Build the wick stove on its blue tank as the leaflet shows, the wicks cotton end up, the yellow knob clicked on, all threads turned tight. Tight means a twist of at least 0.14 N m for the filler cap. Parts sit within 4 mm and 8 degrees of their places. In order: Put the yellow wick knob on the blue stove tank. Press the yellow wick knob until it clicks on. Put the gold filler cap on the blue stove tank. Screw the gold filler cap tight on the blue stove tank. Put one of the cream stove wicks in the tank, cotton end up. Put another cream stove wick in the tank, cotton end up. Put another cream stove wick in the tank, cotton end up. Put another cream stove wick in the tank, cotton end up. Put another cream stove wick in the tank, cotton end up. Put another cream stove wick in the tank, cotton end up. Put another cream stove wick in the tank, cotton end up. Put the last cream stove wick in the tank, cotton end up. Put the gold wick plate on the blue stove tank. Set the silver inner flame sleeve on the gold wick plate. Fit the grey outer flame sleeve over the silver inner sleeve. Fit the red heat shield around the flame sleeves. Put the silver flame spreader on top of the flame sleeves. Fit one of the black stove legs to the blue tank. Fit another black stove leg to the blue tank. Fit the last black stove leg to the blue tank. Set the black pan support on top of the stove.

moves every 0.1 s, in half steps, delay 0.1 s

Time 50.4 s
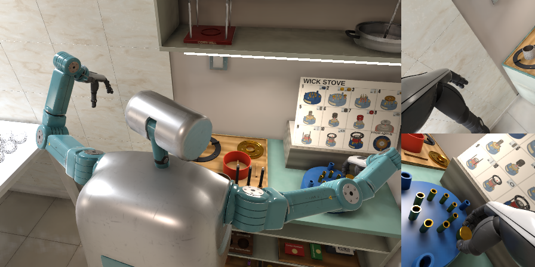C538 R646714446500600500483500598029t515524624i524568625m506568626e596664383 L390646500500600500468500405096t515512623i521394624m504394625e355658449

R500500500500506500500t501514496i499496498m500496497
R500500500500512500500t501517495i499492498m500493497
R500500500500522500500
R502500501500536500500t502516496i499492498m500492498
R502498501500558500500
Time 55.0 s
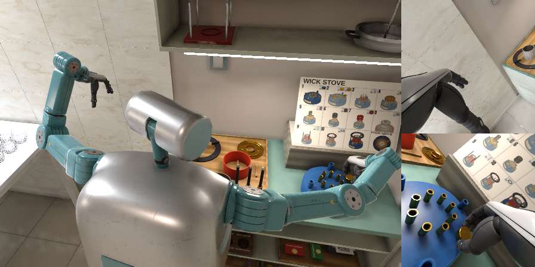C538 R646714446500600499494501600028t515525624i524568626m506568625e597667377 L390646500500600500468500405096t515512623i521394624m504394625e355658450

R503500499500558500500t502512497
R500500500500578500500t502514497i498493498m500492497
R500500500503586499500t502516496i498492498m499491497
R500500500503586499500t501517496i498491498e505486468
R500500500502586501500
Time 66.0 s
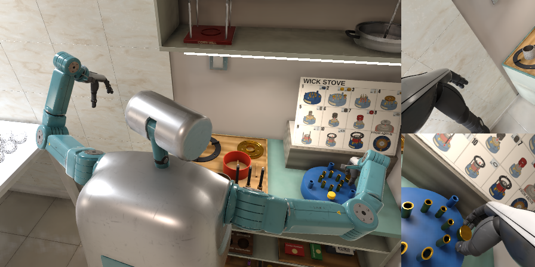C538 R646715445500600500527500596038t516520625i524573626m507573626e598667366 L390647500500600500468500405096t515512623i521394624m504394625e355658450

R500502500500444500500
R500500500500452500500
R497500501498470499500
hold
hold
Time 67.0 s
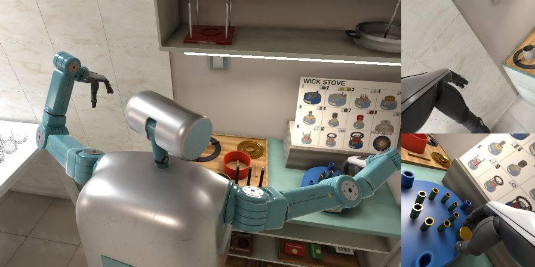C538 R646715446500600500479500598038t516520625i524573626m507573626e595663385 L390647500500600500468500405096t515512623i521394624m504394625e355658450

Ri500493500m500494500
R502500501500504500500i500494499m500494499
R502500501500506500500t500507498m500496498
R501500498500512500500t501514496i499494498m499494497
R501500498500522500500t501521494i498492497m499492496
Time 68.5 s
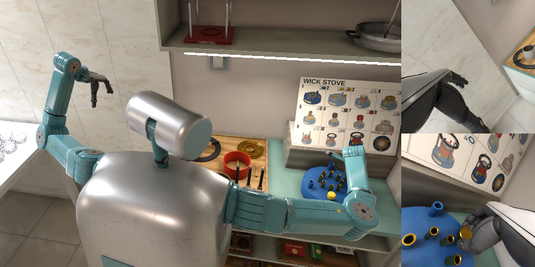C538 R646715446499600500586500550026t515526624i524567625m506568625e598667365 L390647500500600500468500405096t515512623i521394624m504394625e355658450

R501498498499526497500
hold
hold
R500500500500500500500
hold
hold
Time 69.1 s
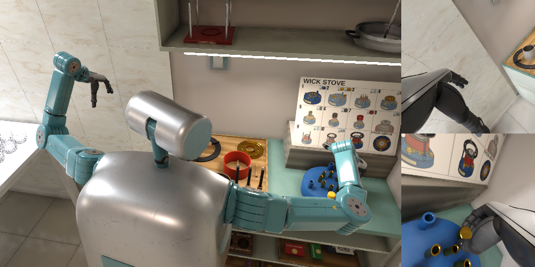C538 R646715446501600500597499525026t515526624i524567625m506568625e597669370 L390647500500600500468500405096t515512623i521394624m504394625e355658450

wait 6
R501500498500498500500t501510498i499494499m500495499
R501498498500496500500t500501500i500499500m500499500
R501498498499490502500t500499500i500501500m500501500
R501500498499484502500t499499500i500501500m500502500
R501500498500476500500t499498500i500502500m500502500
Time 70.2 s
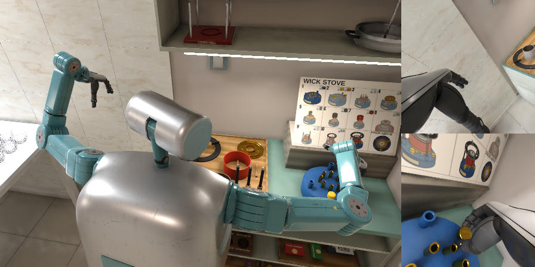C538 R646715446500600500595500530030t516524625i524568626m506569626e598669369 L390647500500600500468500405096t515512623i521394624m504394625e355658450

R500500500500464500500t499498500i500502500m500503500
R500500500500436500500t500496500i500505500m500504500
R498500499502414501500i500504500
R500498500502408501500t500498500
R502498501502412501500
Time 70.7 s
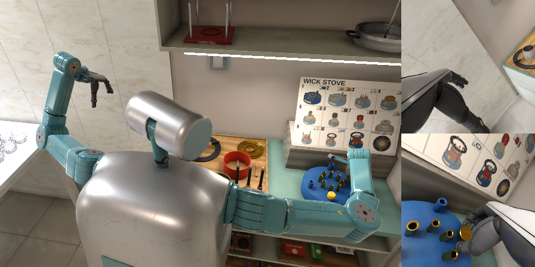C538 R646715445500600500566500575038t515520625i524573626m506573626e599666362 L390646500500600500468500405096t515512623i521394624m504394625e355658450

R502500501500416500500
R502500501500416500500
R499500502500424500500
R497500503503456499500
R497500501501484498500
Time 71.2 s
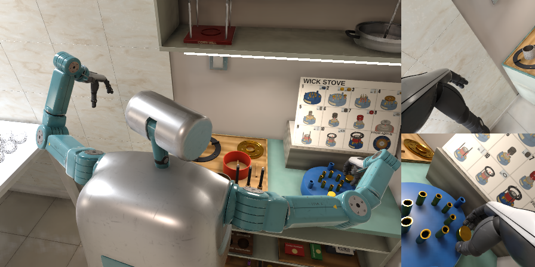C538 R646715446499600501501499600039t515520625i524574626m506574626e598667372 L390647500500600500468500405096t515512623i521394624m504394625e355658450

hold
hold
R501502498498502499500t500506500i499495500m500495500
R501502498498504499500t500507500i499494500m500490500
R501500498498504499500i500494500m500494500
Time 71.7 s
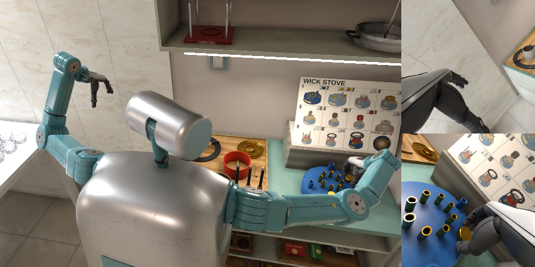C538 R646715446500600500499500600034t515522625i524571626m506571626e597667374 L390647500500600500468500405096t515512623i521394624m504394625e355658450

R500500500500504500500t500506500i500494500m500499500
R500500500500506500500t500504499i500497499m500496498
R500500500500512500500t501511497i499495498m500492497
R500500500500522500500t501514496i499493498m500491497
R501500498500536500500
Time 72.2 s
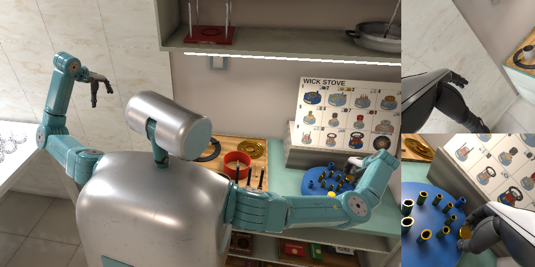C538 R646715446500600500506500600027t515525625i524567625m507568626e598667372 L390647500500600500468500405096t515512623i521394624m504394625e355658450

R501500498500556500500
R500500500500574500500t502515496i499493498m499491497
R500500500500586500500t502517496i498491498m499490497
R500500500500592500500t502519495m499489497
R500500500500596500500m500489496
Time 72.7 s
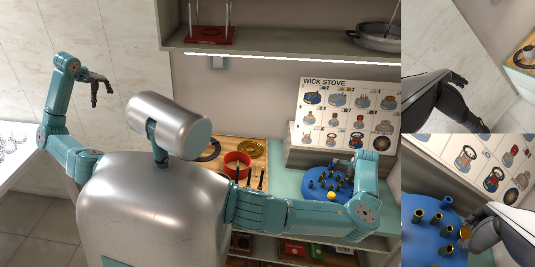C538 R646716446500600499563501578026t515526624i524568626m506568626e599666363 L390647500500600500468500405096t515512623i521394624m504394625e355658450

R500500500501598498500i499490497
R501500498501574498500
R501498498501536498500
hold
Rt502517495i498492498m499491497
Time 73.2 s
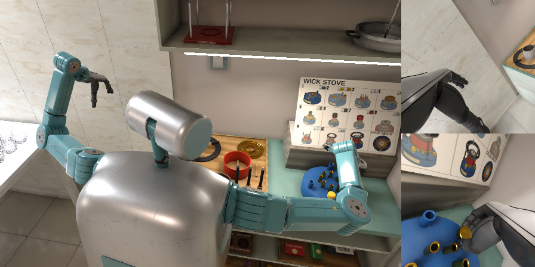C538 R646716446500600499596500529026t515526625i524567625m507567626e597669369 L390647500500600500468500405096t515512623i521394624m504394625e355658450

Rt502518495i498491498m499490497
R500500500500498500500t501509498i499496499m500495498
R500500500500496500500t499500500i501500500m501500500
R501500498499492502500t499499500i500501500m501501500
R500500500499488502500t499499500i500501500m500502500
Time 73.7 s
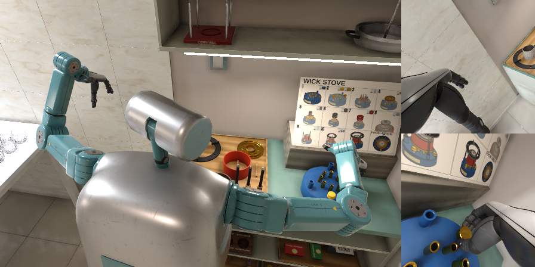C538 R646716446501600499595500530029t516525625i525568626m507568626e597669369 L390647500500600500468500405096t515512623i521394624m504394625e355658450

R500500500500480500500t500498500i500502500m500502500
R500500500502470501500t500497500i500503500m500503500
R500500500502448501500t499495500i500505500m500505500
R500500500500424500500t499497500i499503500m500503500
R501498498500412500500
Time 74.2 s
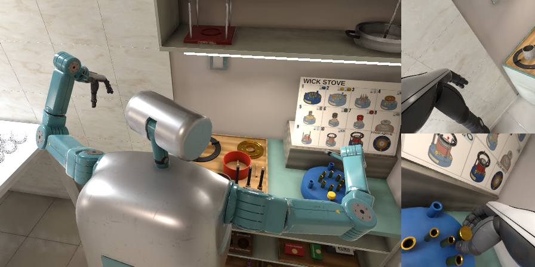C538 R646716446500600499575501566039t515520625i524574626m507574626e598667363 L390647500500600500468500405096t515512623i521394624m504394625e355658450

R501498498502412501500
R502500501501414503500
R502500501499414502500
R499500502500424500500
R497500501501454498500
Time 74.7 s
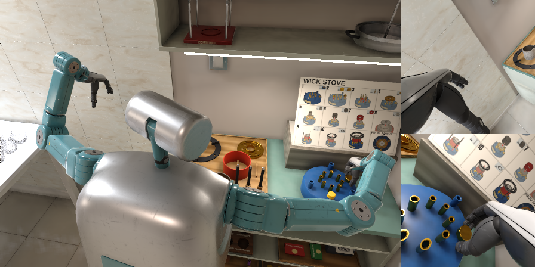C538 R646715445499600499515501599039t515520625i524574626m507574626e598667367 L390647500500600500468500405096t515512623i521394624m504394625e355658450

hold
hold
R500500500500500500500
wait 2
R502500501500502500500t500506500i500495500m499494500
R502498501500504500500t500507500i500494500
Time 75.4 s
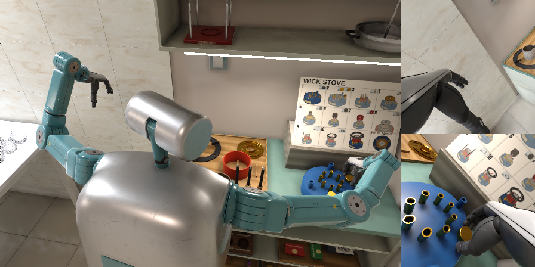C538 R646715446500600500501500600039t515520625i524574626m507574626e597668373 L390647500500600500468500405096t515512623i521394624m504394625e355658450

Rt500507499i500494499m500493499
R500500500500504500500t500501499i500494499m500493499
R500500500500506500500t500505499i500497500m500497499
R498500499500510500500t501513497i499495499m500495498
R501500498500522500500t502520495i499493498m500492497
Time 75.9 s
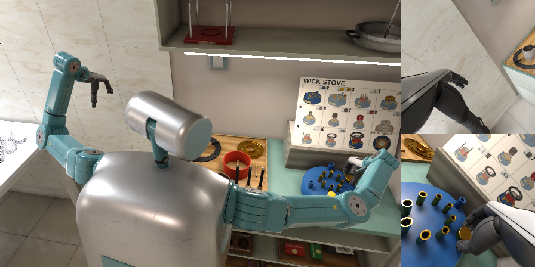C538 R646715446500600500505500600029t515523624i524567626m506567626e597668372 L390647500500600500468500405096t515512623i521394624m504394625e355658450

R500500500500536500500t502521494i499491497m499491496
R500500500500556500500m499490496
R500500500500572500500t503519495
R500500500500584500500e500500477
R500500500502592501500
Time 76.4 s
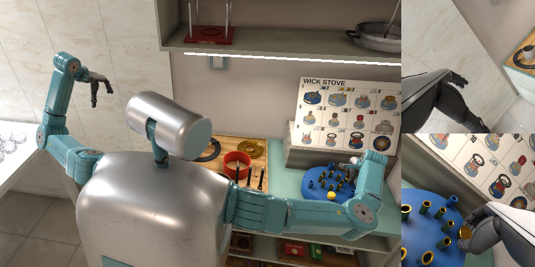C538 R646716446500600499544501590026t514526624i524567625m506567625e598667363 L390647500500600500468500405096t515512623i521394624m504394625e355658450

R500500500502596501500
R500500500500596500500
R500498500501570498500
R500498500501532498500
hold
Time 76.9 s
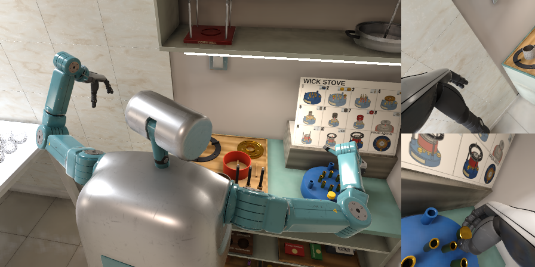C538 R646716446500600500595500530026t515526624i524567625m506567625e597671369 L390647500500600500468500405096t515512623i521394624m504394625e355658450

hold
R500498500500498500500t502517495m500492497
R500498500500496500500t501508498i499496499m500496499
R500498500500490500500t500499500i500501500m500501500
R500498500500484500500t500499500
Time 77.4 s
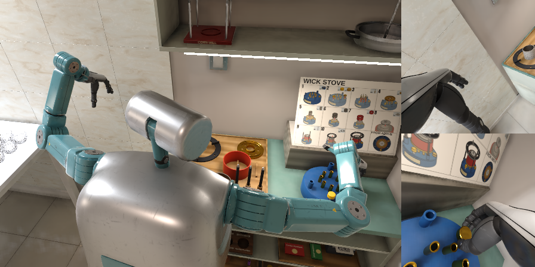C538 R646716446500600500595500531027t515525624i524568625m506567626e597671369 L390646500500600500468500405096t515512623i521394624m504394625e355658449

R500500500500476500500t500499500i500502500m500502500
R500500500499464502500t500499500i500502500m500502500
R500500500499440502500t499497500i500504500m500504500
R501500498500420500500t499496500i500503500
R501500498500414500500t500497500m500503500
